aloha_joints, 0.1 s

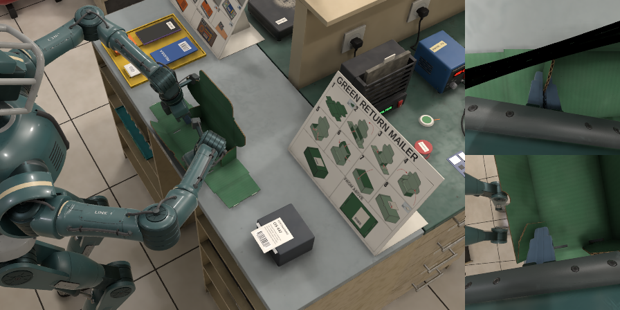R joints 98 36 -107 88 120 -63 -61, 491 -93 904, -10 43 -90, 97 22 0, 0. L joints 90 28 -98 95 74 -75 70, 525 92 877, 28 -1 -96, -1 -100 1, 2. Torso joints 349. Base. Camera 247 -1022 2278, 21 54 -82, 93 -38 -1
[1.566, 0.495, -1.718, 1.658, 1.289, -1.309, 1.214, 0.02, 1.703, 0.627, -1.876, 1.534, 2.099, -1.097, -1.061, 0.00, 0.349, 0.000, 0.000, 0.000]

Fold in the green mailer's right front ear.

[1.549, 0.493, -1.730, 1.644, 1.288, -1.300, 1.207, 0.00, 1.757, 0.620, -1.857, 1.428, 2.169, -1.205, -1.131, 0.00, 0.349, 0.000, 0.000, 0.000]
